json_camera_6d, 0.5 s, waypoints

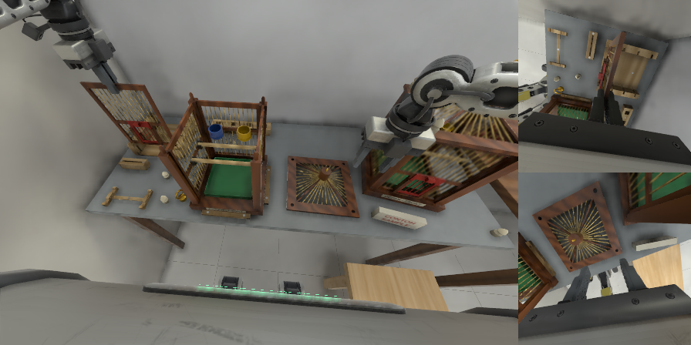R 283 -20 439, 0 57 82, 96 22 -16, 54. L -411 -241 492, 0 58 82, 9 -81 57, 5. Base. Head 4 55. Camera 549, 0 -58 -82
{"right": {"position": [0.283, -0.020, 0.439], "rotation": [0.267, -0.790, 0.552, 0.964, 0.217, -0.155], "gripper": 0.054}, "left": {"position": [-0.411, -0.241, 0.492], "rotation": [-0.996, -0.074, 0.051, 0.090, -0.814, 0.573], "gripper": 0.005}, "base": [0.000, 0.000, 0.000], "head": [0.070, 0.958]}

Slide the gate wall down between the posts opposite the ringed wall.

{"right": {"position": [0.283, -0.021, 0.439], "rotation": [0.265, -0.793, 0.548, 0.964, 0.217, -0.152], "gripper": 0.054}, "left": {"position": [-0.391, -0.293, 0.392], "rotation": [-0.996, -0.070, 0.048, 0.085, -0.816, 0.572], "gripper": 0.000}, "base": [0.001, 0.000, 0.000], "head": [0.057, 0.948]}
